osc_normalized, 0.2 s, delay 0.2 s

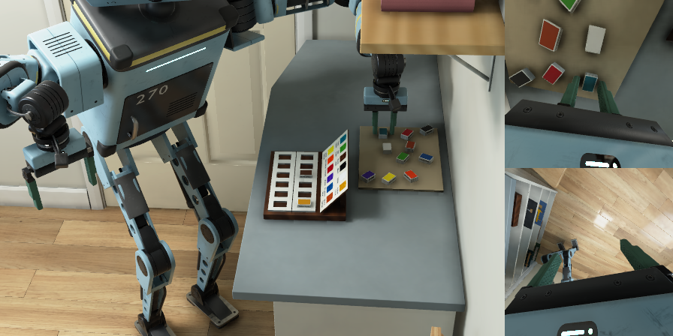R 420 -426 278, 0 0 -100, 0 -100 0, 110. L 428 462 29, 0 0 -100, -67 -74 0, 34. Base. Camera 1687 -822 1286, -66 44 -61, 59 81 -5

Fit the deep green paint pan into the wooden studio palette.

[0.000, 0.000, 0.000, 0.000, 0.000, 0.000, -1.00, 0.001, 0.000, -0.002, 0.000, 0.000, 0.000, 0.67, 0.000, 0.000, 0.000]
